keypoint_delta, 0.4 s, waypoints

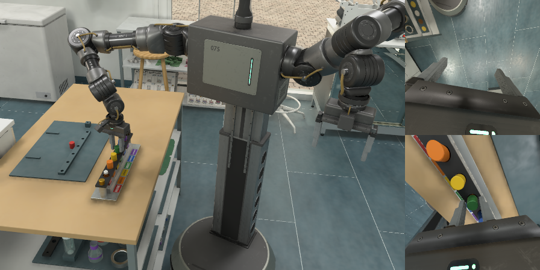R -318 888 1318, 0 100 1, -92 0 39, 31. L 368 510 790, 0 100 0, 89 0 -46, 110. Base. Camera 990, 2 52 85, 100 -4 0

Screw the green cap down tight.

R500500500486500509514500488 L500500500 B500500500
